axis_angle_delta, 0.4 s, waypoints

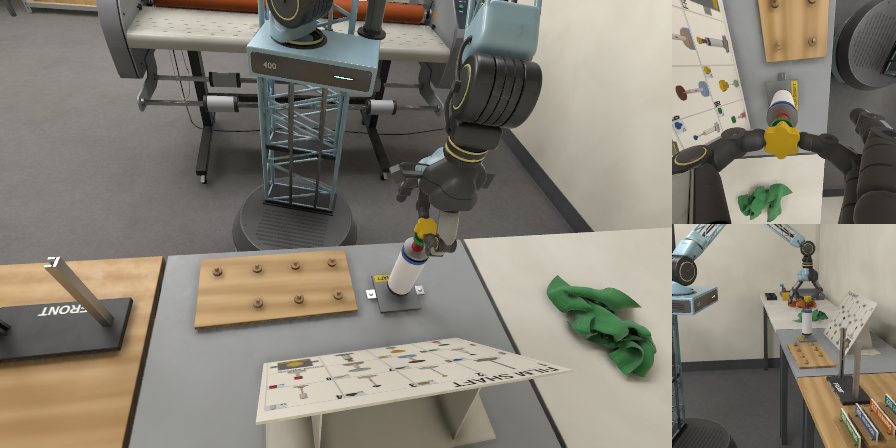R 643 363 234, 0 0 -100, -99 -15 0, 35, tips 0 -33 158, 30 94 176, 0 25 160, -30 95 176. Base. Camera 1073 194 701, -66 0 -75, -13 99 11

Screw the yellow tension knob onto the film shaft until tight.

position: 0.0 0.0 -0.1; rotation: 0.04 0.04 -1.00 1.6; gripper: 2.1; thumb: 0.0 0.8 -0.3; index: 0.0 0.0 0.0; middle: 0.0 -1.1 -0.4; ring: 0.0 0.0 0.0
base: 0.0 0.0 0.0
